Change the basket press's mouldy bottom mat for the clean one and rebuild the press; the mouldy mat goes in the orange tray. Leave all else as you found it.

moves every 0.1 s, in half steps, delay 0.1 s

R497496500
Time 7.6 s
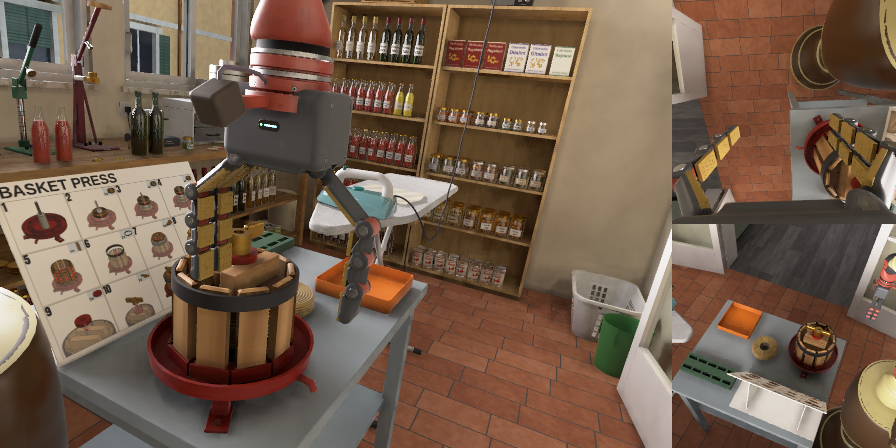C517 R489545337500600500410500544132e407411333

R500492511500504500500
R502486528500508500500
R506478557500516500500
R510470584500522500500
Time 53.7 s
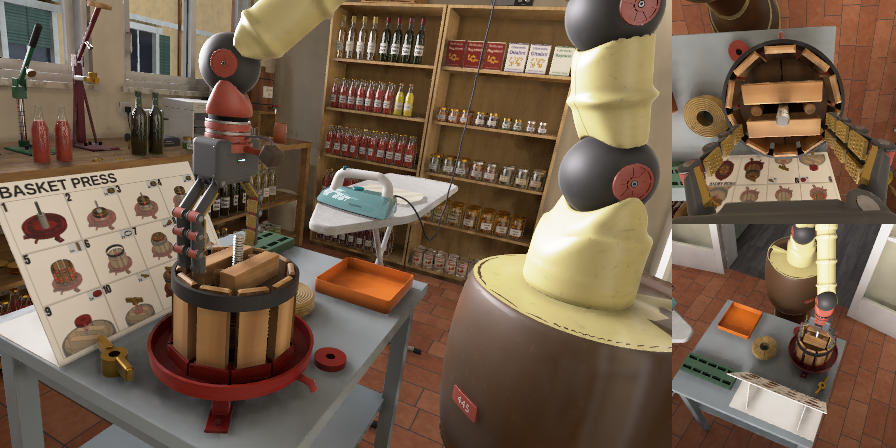C517 R461564406500600500456500410124e544429409

hold
R501498499500500500460
R501498499500500500460
R503496500500500500460
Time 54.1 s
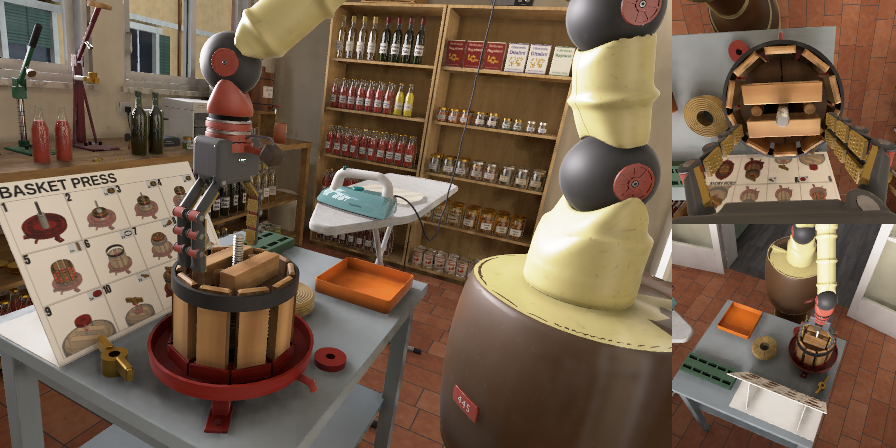C517 R461565406500600500456500410124e543429408

R503496500
hold
hold
R503498500500500500460
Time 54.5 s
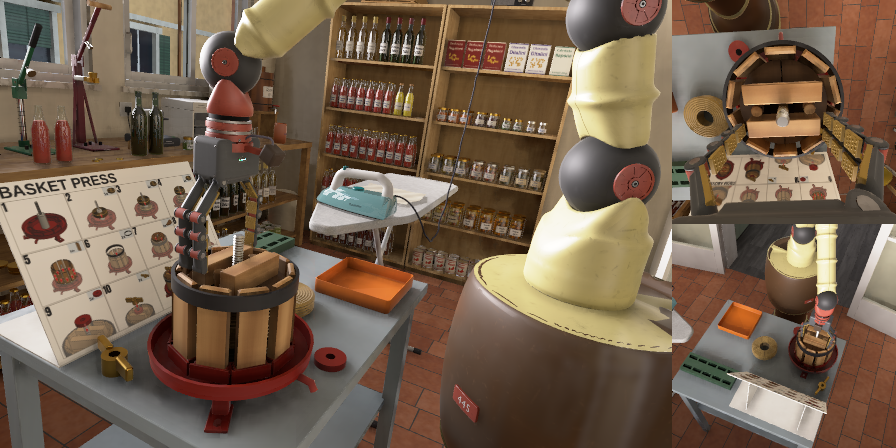C517 R461564406500600500456500410111e544429408

R503496500500500500460
R503498500500500500490
R503498500499500501490
R503498500499500501490
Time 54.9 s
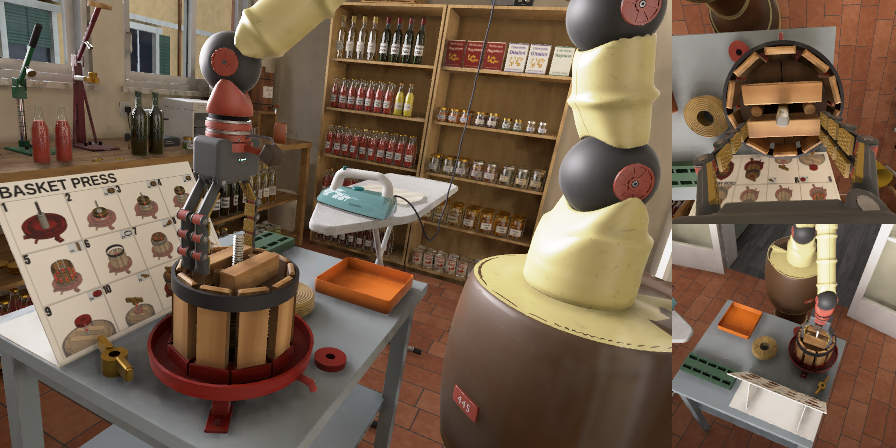C517 R461564406500600500456500410109e544429409

R503498500500500500500
hold
hold
hold
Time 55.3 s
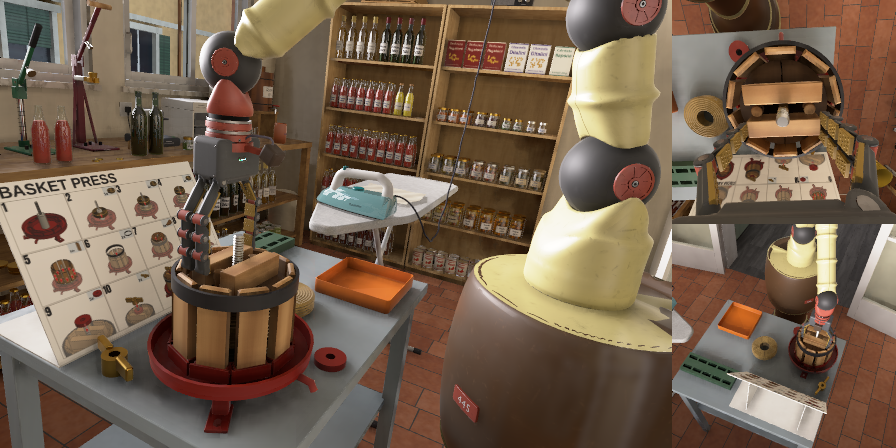C517 R461564406500600500456500410109e544429408

hold
R503480500
R503460500
R500434500
R503420500
R501410499
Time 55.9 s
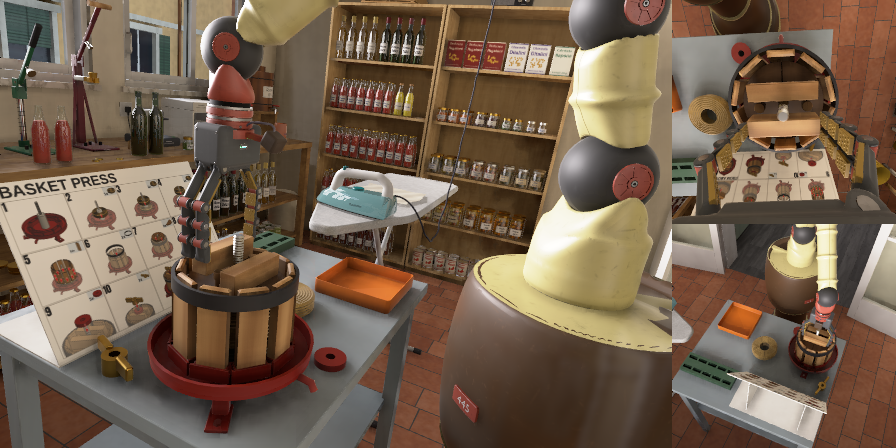C517 R461556406500600500456500410109e549425409

R503414506
R503440535
R503474568
R504514592
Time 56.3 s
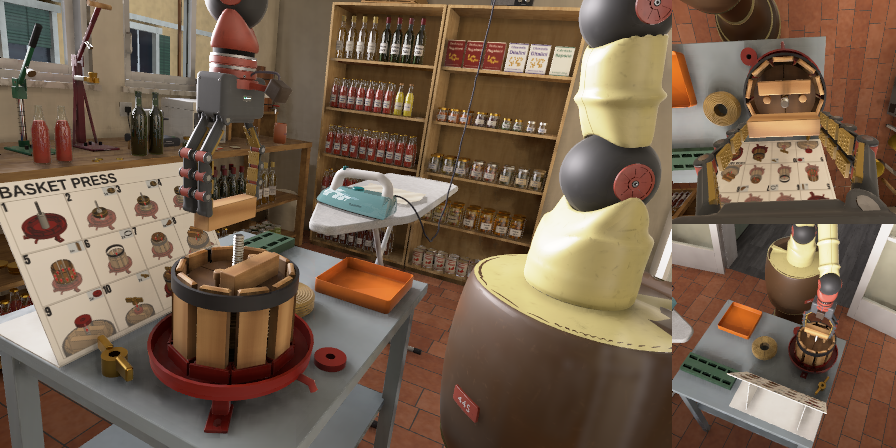C517 R461542410500600500456500410109e554422411

R503538601
R506558604
R505564605
R506566606
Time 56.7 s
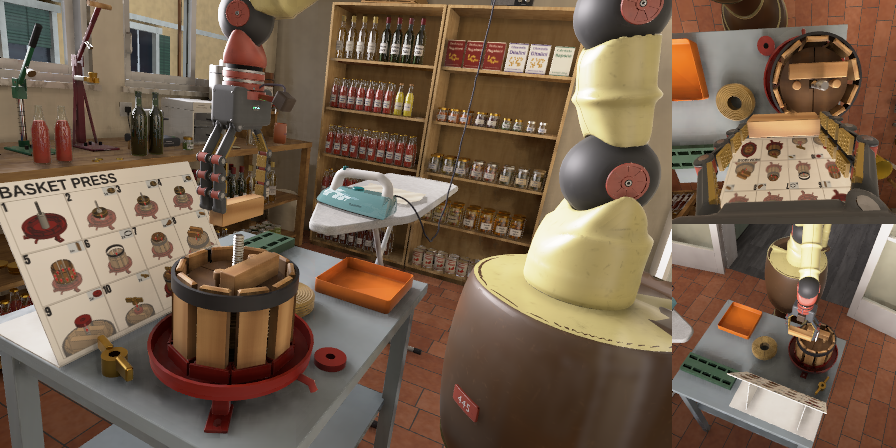C517 R462551430501600499456499410109e549426419

R506566609
R507568611
R507568611
R506568609
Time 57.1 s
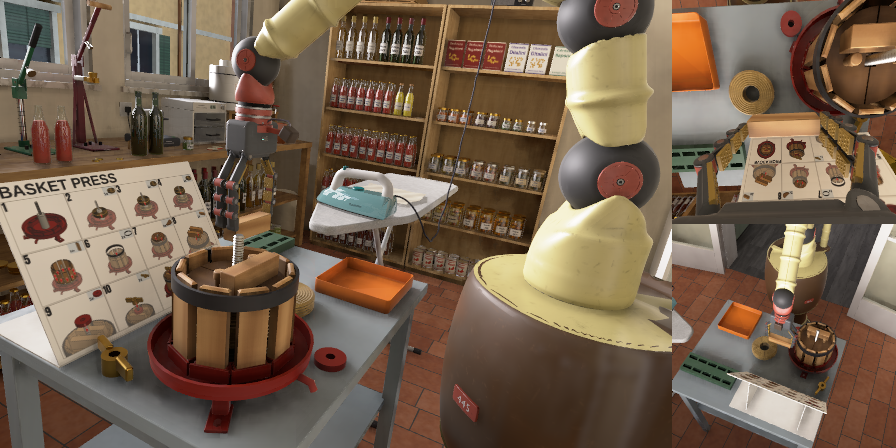C517 R462567456500600499456499410109e541433430

R506568609
R506566609
R506566609
R507568608
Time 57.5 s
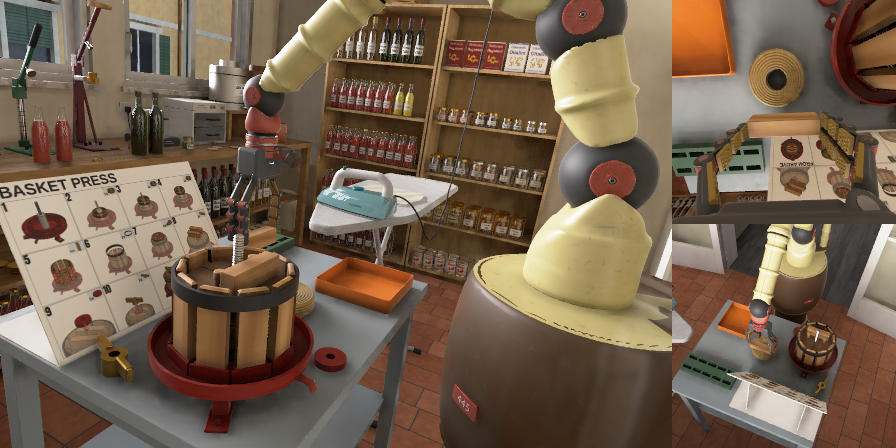C517 R463579475501600499456499410109e535443443

R506572604
R505574594
R504574575
R504560548
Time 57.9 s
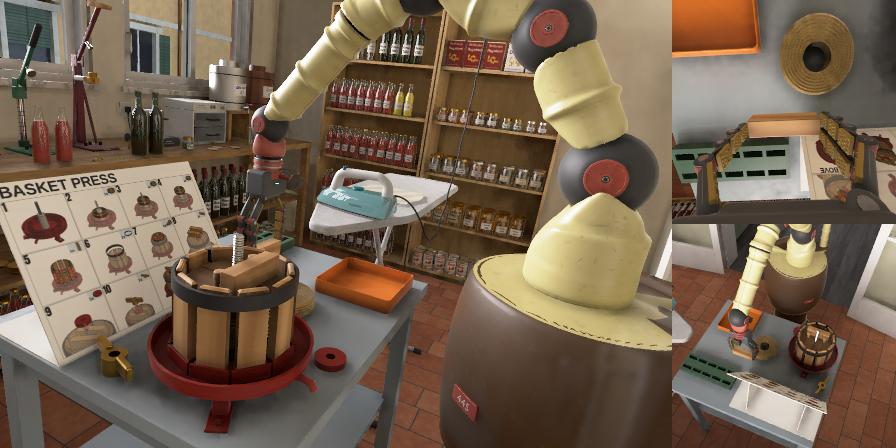C517 R463596497501600499456499410109e529456456

R502542523
R501518507
R503506500
R501498499
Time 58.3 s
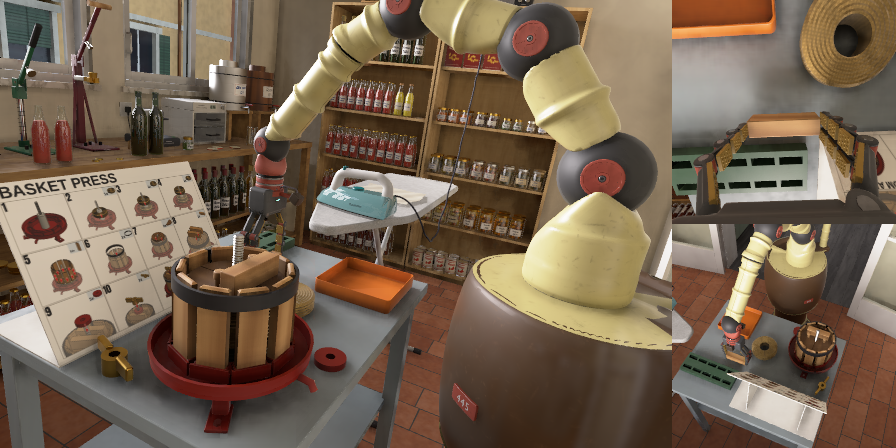C517 R463603500500600500456500410109e528460459

hold
hold
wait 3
R504498499
R504500499
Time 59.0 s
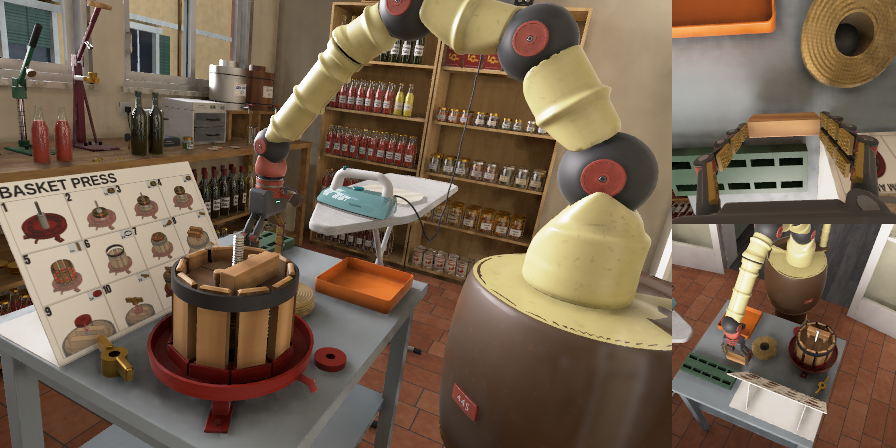C517 R463603500500600500456500410109e527460459

R504504499
R501506499
R501508499
R501508499
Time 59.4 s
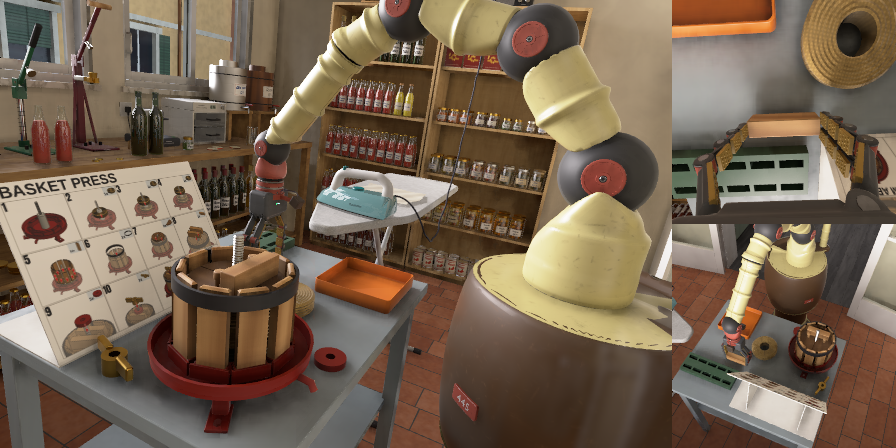C517 R463605500500600500456500410109e527461459

R501508499
R503506500
R503506500
R503496497
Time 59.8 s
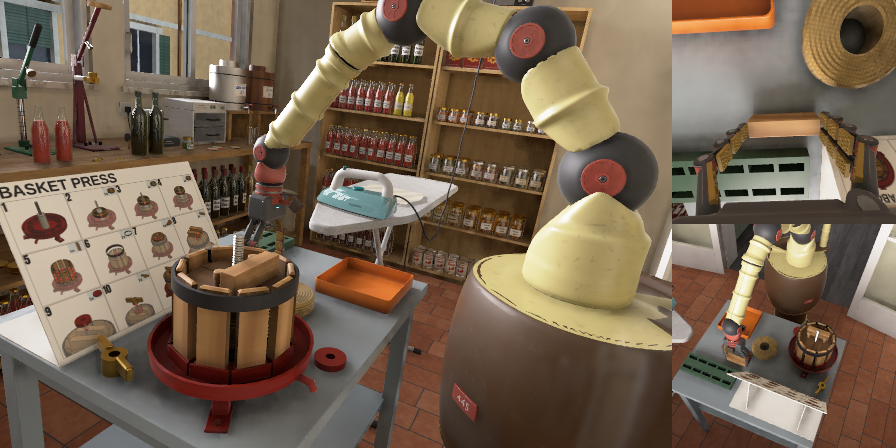C517 R463607500500600500456500410109e526463460

hold
hold
R503496500
hold
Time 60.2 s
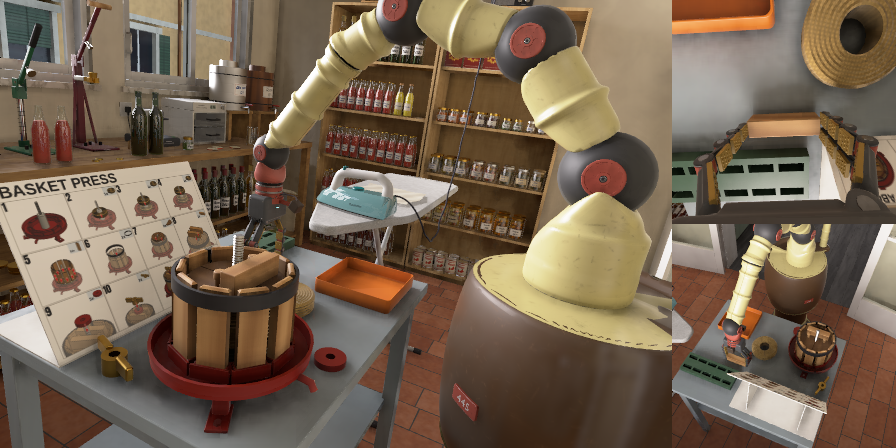C517 R463606500500600500456500410109e526462460

hold
R504496499499500501515
hold
hold
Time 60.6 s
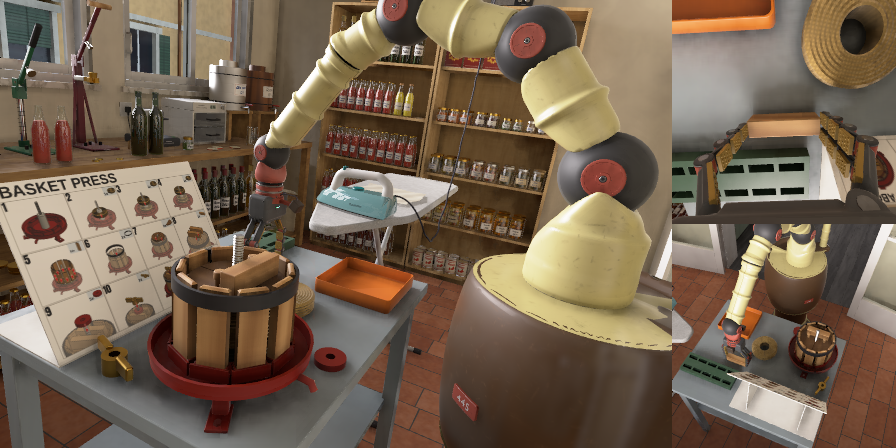C517 R464606500500600500456500410109e527462460

hold
R501496499
hold
hold
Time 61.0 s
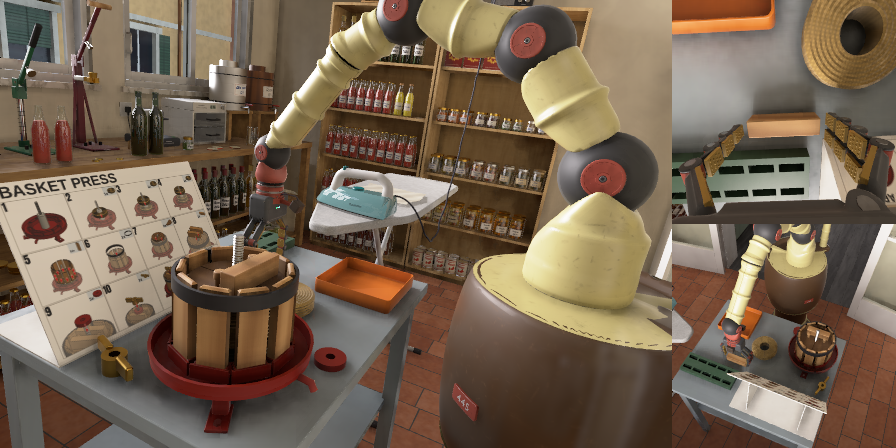C517 R464606500500600500456500410124e527462460

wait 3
R501494499
R501490499
R501484499
R504472499
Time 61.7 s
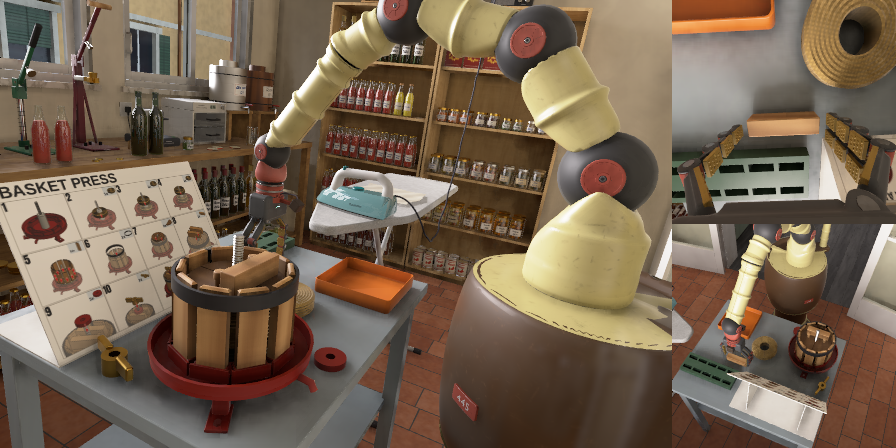C517 R463605500500600500456500410124e527462460

R504452496
R503418486
R504396469
R506386445
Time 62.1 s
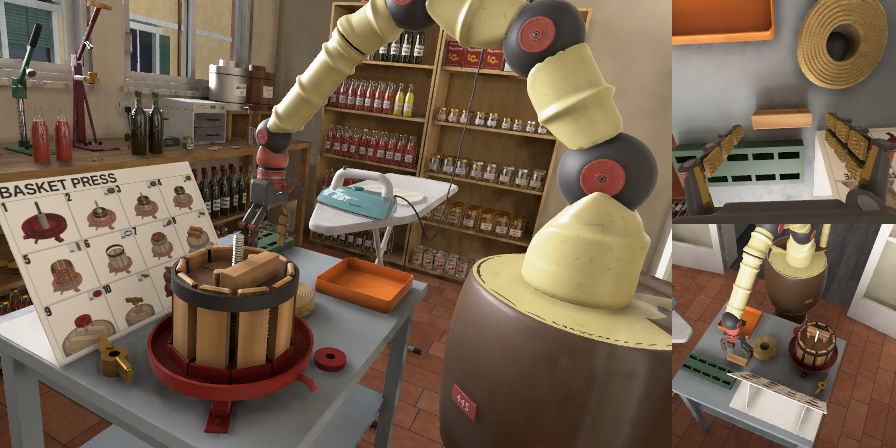C517 R464592498499600500456500410124e532452455

R510394420
R511404400
R511418389
R513430382
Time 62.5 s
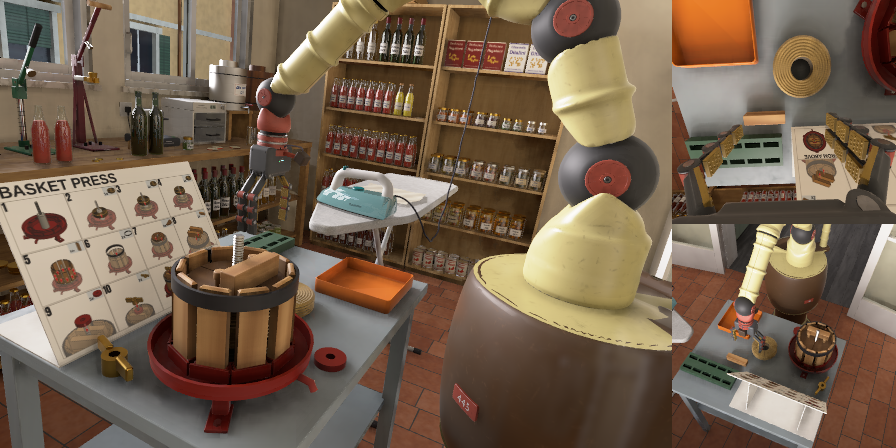C517 R465572479499600501456500410124e540437442

R513438376499500499500
R513442373
R515446372
R513450370
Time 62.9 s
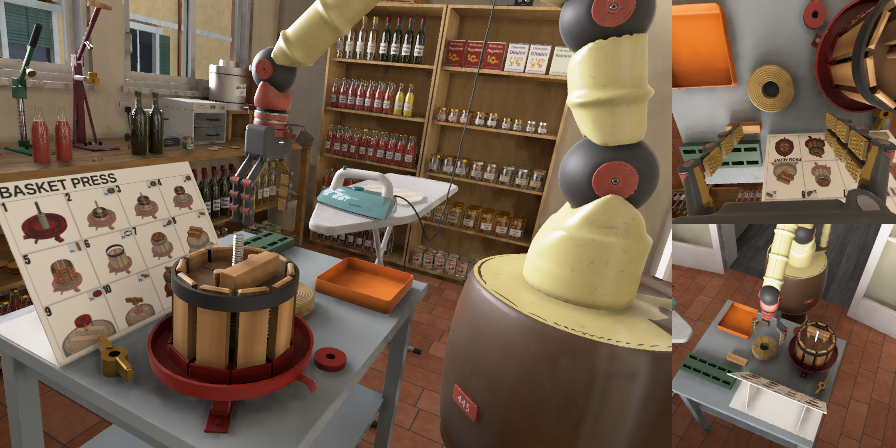C517 R468561454499600501456501410124e549428428

R515452369
R515452369
R515454369
R514458367
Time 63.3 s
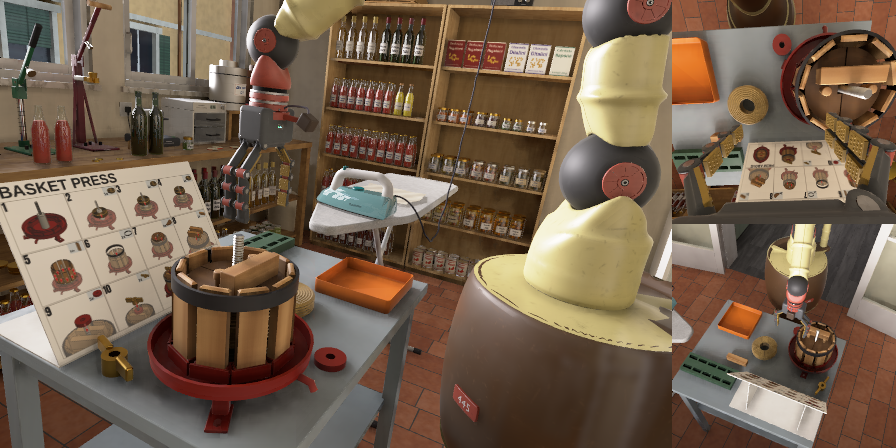C517 R470552428499600501456501410124e557422416

R512470369
R512492377
R512514396
R510530434
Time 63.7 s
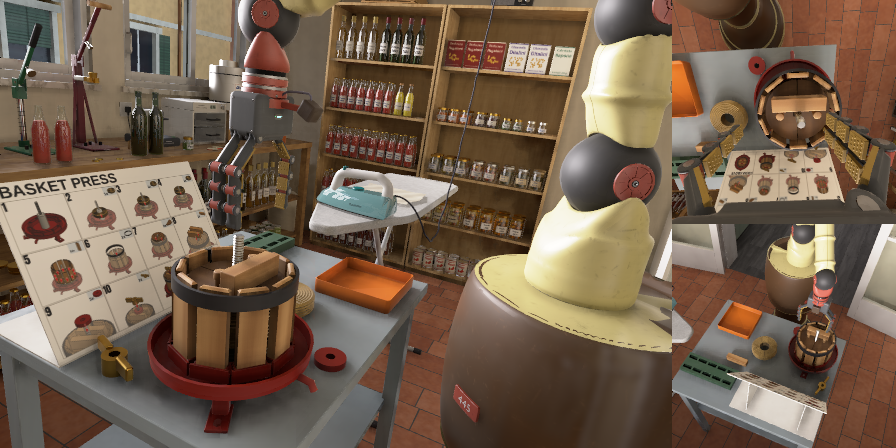C517 R472550404499600501456501410124e560420408

R505532470
R502522493
hold
hold
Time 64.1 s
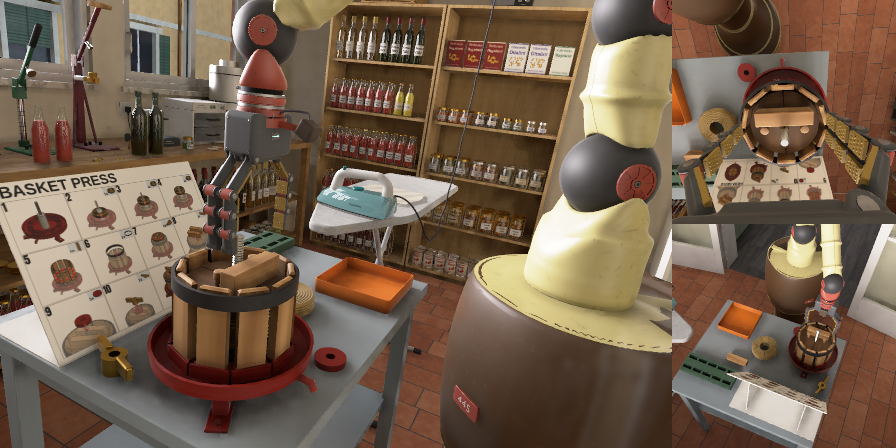C517 R473554400500600500456500410124e557422407

R503498500
hold
hold
hold
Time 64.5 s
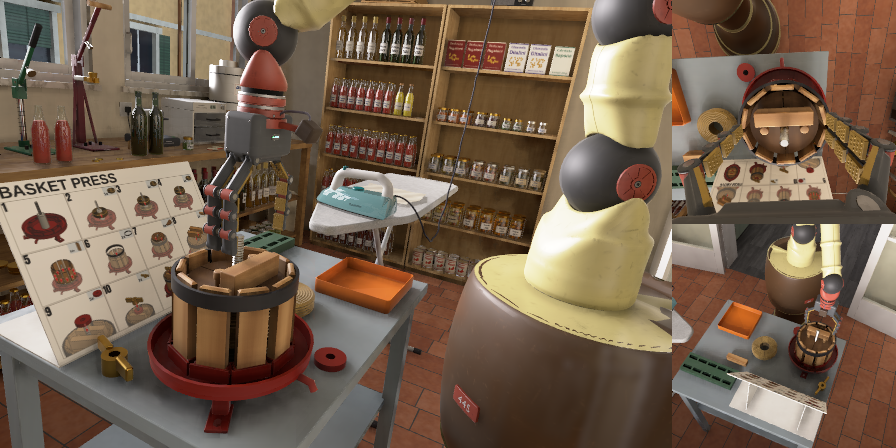C517 R473555400500600500456500410124e557422407

hold
hold
R501496501
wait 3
R501518501
R503538503
R503550503
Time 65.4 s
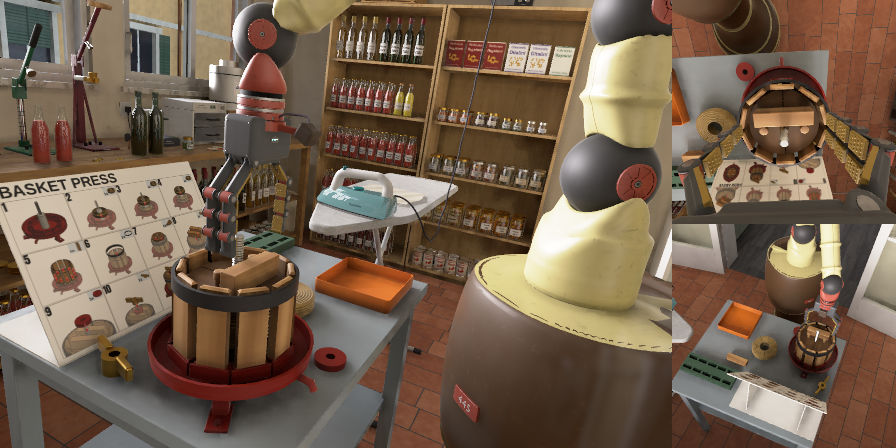C517 R473560401500600500456500410124e555423407

R501540501500500500500
R503522500
R503506500
hold
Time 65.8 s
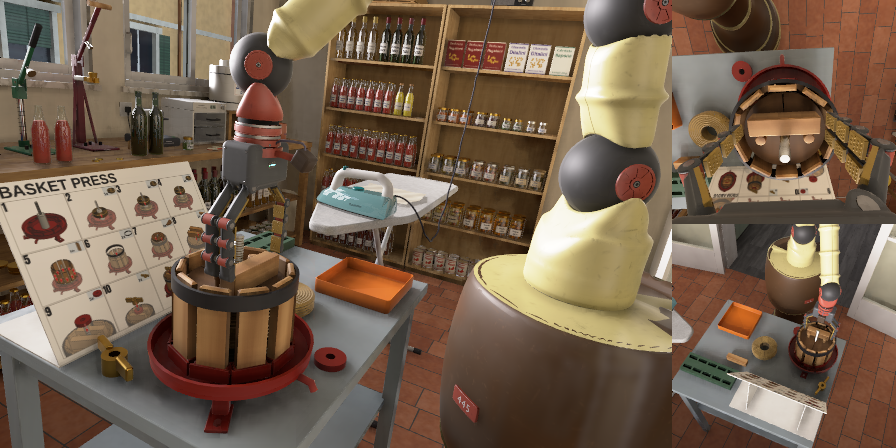C517 R473564401500600500456500410124e552425407

hold
hold
R500496500500500500460
R501496501500500500460
R503496500500500500460
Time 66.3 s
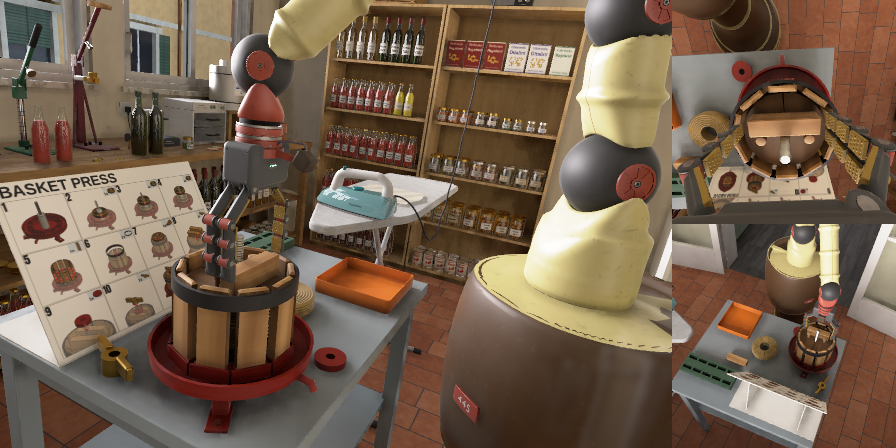C517 R472564401500600500456500410124e552425407

hold
hold
R503498500500500500460
R501498501500500500460
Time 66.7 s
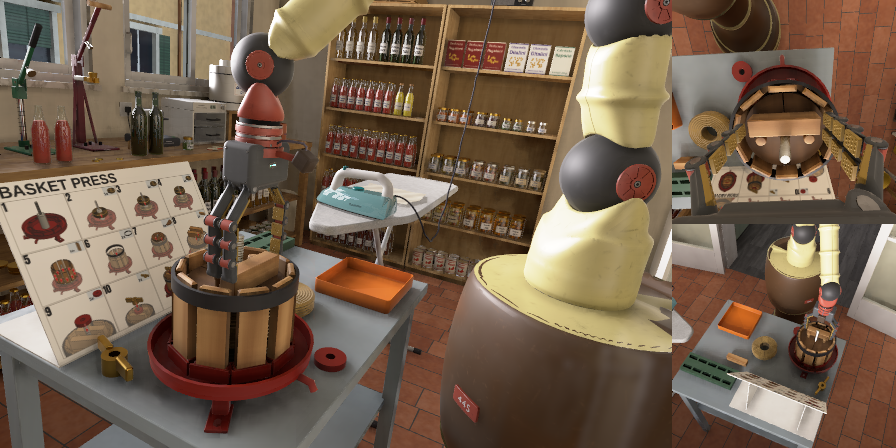C517 R473564400500600500456500410109e552425407

R501498501500500500490
R501498501500500500490
R503498500500500500490
hold
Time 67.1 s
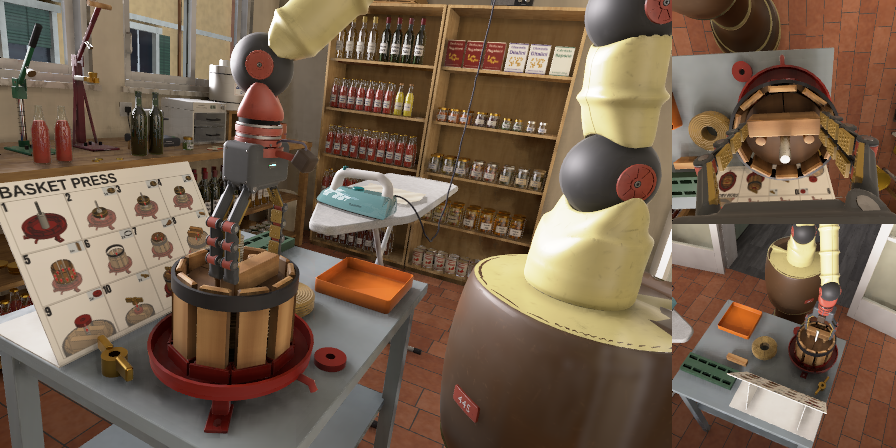C517 R473564401500600500456500410109e552425407

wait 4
R501480501
R503460500
R501434501
R503420500
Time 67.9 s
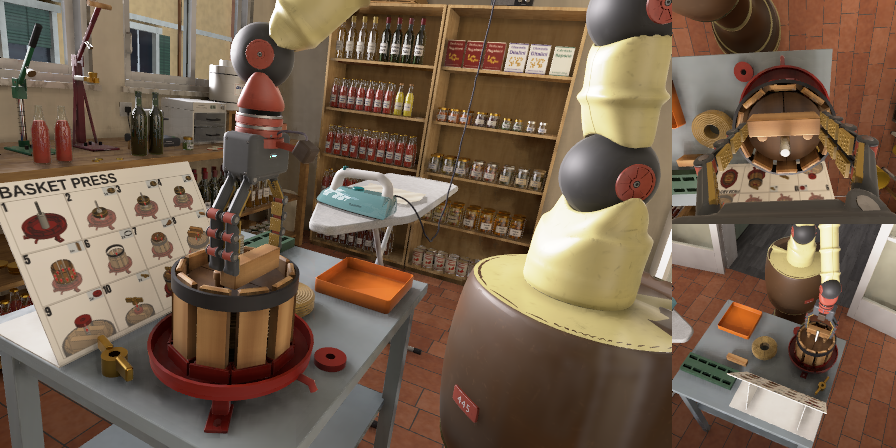C517 R473556401500600500456500410109e556423407

R501412501
R503416506
R509436536
R514464571
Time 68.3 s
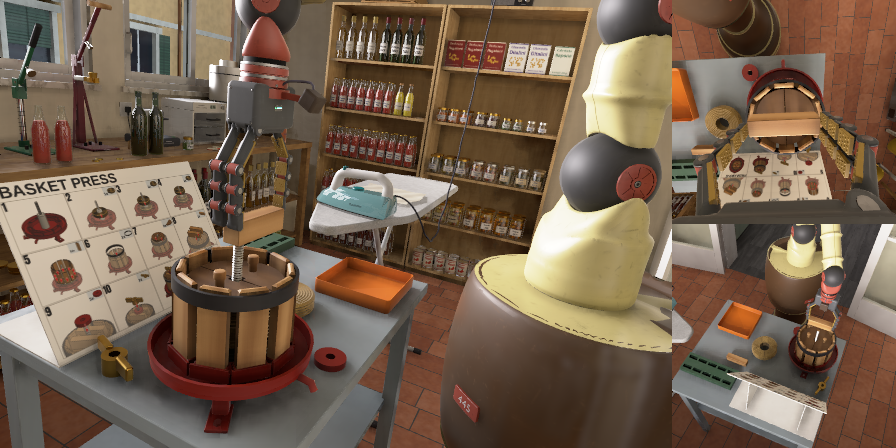C517 R473542403500600500456500410109e564418408

R522502597
R523530607
R525548613
R525554616
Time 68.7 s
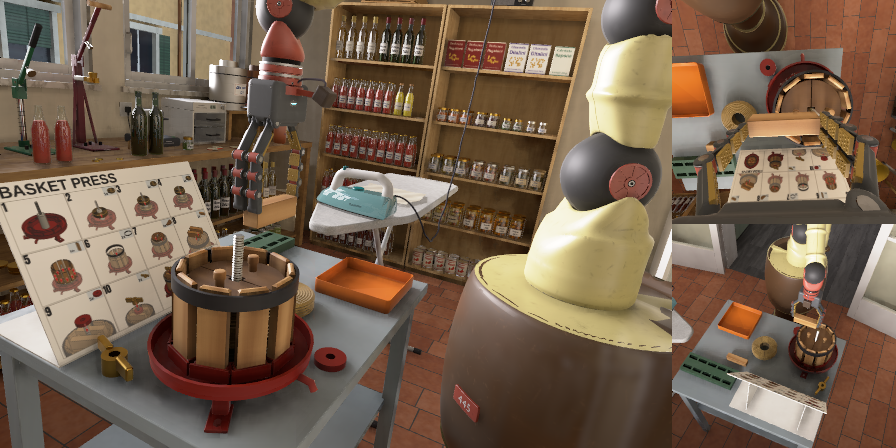C517 R477546423500600499456499410109e564419415

R528558619
R528558619
R528558619
R528558619
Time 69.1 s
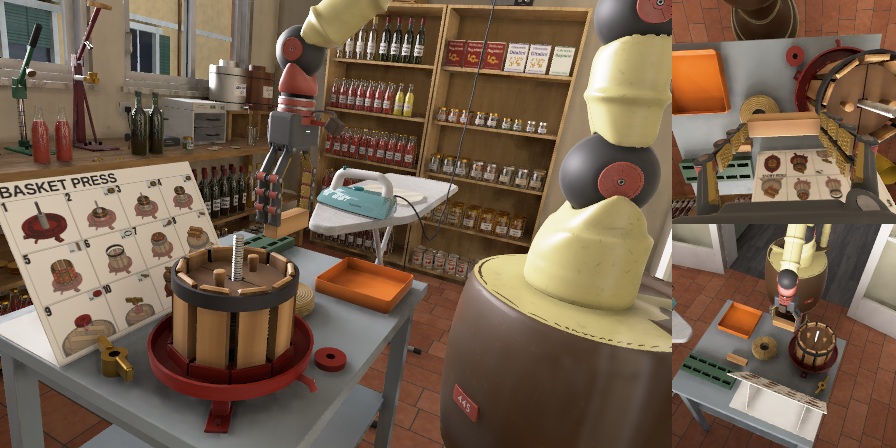C517 R482559447500600499456499410109e560422424

R528556619
R528556619
R530558617
R528558616
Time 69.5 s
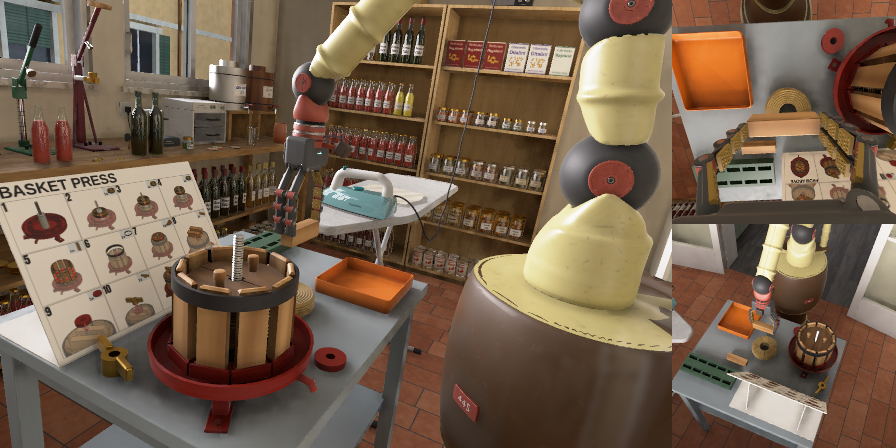C517 R487571472500600499456499410109e554428436

R528560616
R527564614
R526574607
R523582596
